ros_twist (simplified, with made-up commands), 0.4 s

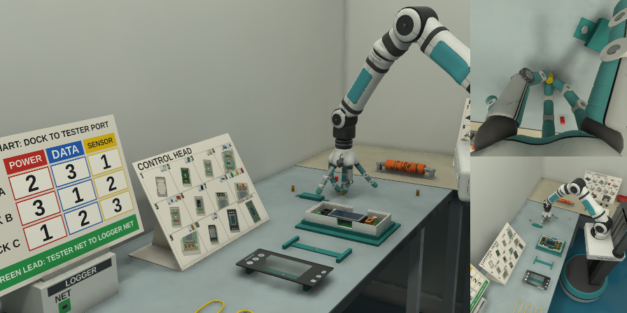R 513 -308 24, 0 0 -100, 62 -79 0, 11, tips 0 -13 147, 112 -36 130, 9 12 147, -8 10 147, -108 -35 134. Base. Camera 243 1524 616, 33 -91 -25, -94 -34 -3

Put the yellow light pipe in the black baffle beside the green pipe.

twist: {linear: {x: 0.000, y: 0.013, z: 0.040}, angular: {x: 0.00, y: 0.00, z: 0.03}}
gripper: {position: 0.000}
thumb: {thumb_x: 0.000, thumb_y: 0.000, thumb_z: 0.000}
index: {index_x: -0.007, index_y: 0.003, index_z: 0.006}
middle: {middle_x: 0.000, middle_y: 0.000, middle_z: 0.000}
ring: {ring_x: 0.000, ring_y: 0.000, ring_z: 0.000}
little: {little_x: 0.009, little_y: 0.003, little_z: 0.007}
cmd_vel: {linear: {x: 0.000, y: 0.000}, angular: {z: 0.000}}
